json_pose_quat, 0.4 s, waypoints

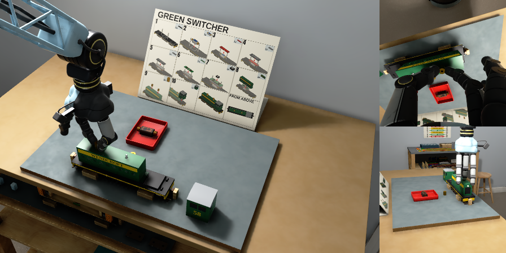R 514 -429 131, 1 -1 -100, 66 75 0, 10, tips 0 -19 175, 30 95 176, 0 14 178, -30 108 170. Camera -246 -617 857, 75 -5 -66, -3 -100 5
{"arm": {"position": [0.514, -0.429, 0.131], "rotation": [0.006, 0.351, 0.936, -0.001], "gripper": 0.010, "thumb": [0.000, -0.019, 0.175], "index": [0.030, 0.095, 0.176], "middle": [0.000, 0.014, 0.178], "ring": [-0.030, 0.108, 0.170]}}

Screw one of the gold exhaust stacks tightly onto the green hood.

{"arm": {"position": [0.514, -0.431, 0.130], "rotation": [0.005, 0.693, 0.721, -0.001], "gripper": 0.000, "thumb": [0.000, -0.012, 0.173], "middle": [0.000, 0.002, 0.173], "ring": [-0.030, 0.109, 0.169]}}
